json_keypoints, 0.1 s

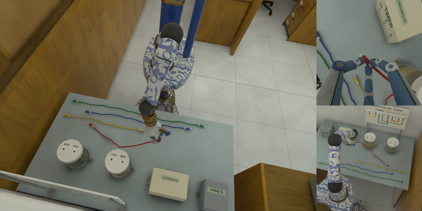R 587 65 156, 18 25 -95, 63 -77 -8, 12, tips 0 -21 146, 10 4 147, -9 3 146. Base. Camera 951 82 1102, -52 -4 -85, -19 98 7
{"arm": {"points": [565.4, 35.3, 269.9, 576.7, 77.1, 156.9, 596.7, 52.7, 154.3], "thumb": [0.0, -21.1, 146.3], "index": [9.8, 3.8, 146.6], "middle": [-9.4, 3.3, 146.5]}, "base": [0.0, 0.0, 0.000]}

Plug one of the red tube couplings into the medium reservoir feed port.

{"arm": {"points": [572.7, 19.7, 289.0, 596.2, 44.5, 173.5, 610.2, 30.2, 175.0], "thumb": [0.0, -20.9, 146.6], "index": [-0.3, 3.1, 142.4], "middle": [0.6, 2.7, 142.2]}, "base": [-0.2, 0.1, 0.000]}
